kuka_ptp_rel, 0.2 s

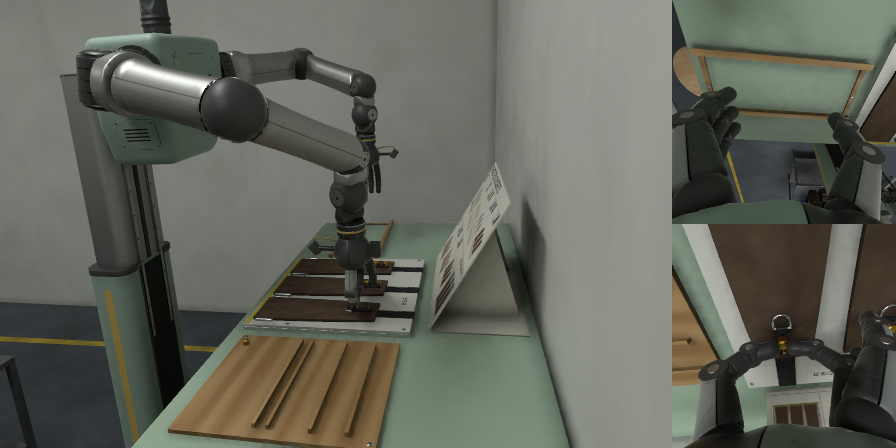R joints 81 30 -108 93 -66 -9 63, 511 -146 35, 1 3 -100, 2 100 3, 7, tips 0 -14 129, 23 86 140, 0 10 131, -23 87 141. L joints 102 68 -116 109 -74 0 -140, 456 391 144, 0 -1 -100, -1 -100 1, 105, tips 0 62 145, 23 -60 147, 0 -61 146, -23 -61 146. Torso joints 858. Base. Camera 718 -1165 505, -22 94 -28, 98 21 -6

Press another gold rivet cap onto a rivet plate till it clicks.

R: PTP_REL {A1 0.03, A2 0.00, A3 0.01, A4 -0.12, A5 -0.01, A6 0.08, A7 -0.10}
R: GRIP(0.0)
L: GRIP(105.5)
